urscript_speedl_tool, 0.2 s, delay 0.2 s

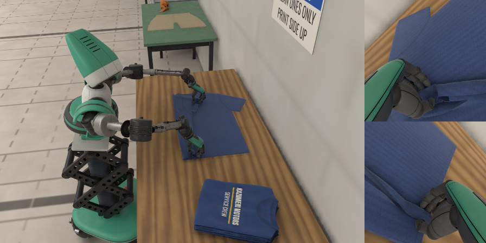R 23 1192 1317, -20 98 -3, 97 20 12, 24, tips 15 27 124, 21 66 125, 4 66 125, -13 67 122, -28 69 109. L 63 1187 1821, -16 99 -2, -98 -16 -12, 24, tips 15 -27 124, 21 -66 126, 4 -66 125, -13 -66 122, -27 -68 109. Base. Camera 2019, -2 60 80, 100 3 0

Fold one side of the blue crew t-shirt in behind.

speedl(in_tool([0.002, 0.025, -0.007, -0.30, -0.02, 0.00]), a=5) # right
rq_move(150) # right
set_thumb([0.000, -0.015, 0.000]) # right
set_index([0.000, 0.014, 0.000]) # right
set_middle([0.000, 0.016, 0.000]) # right
set_ring([0.000, 0.015, 0.000]) # right
set_little([0.005, 0.015, 0.000]) # right
speedl(in_tool([0.000, -0.025, -0.007, 0.27, 0.03, 0.00]), a=5) # left
rq_move(151) # left
set_thumb([0.000, 0.013, 0.001]) # left
set_index([0.000, -0.015, 0.000]) # left
set_middle([0.000, -0.014, 0.000]) # left
set_ring([0.000, -0.015, 0.000]) # left
set_little([0.000, -0.015, 0.000]) # left
set_base([0.000, 0.000, 0.00])
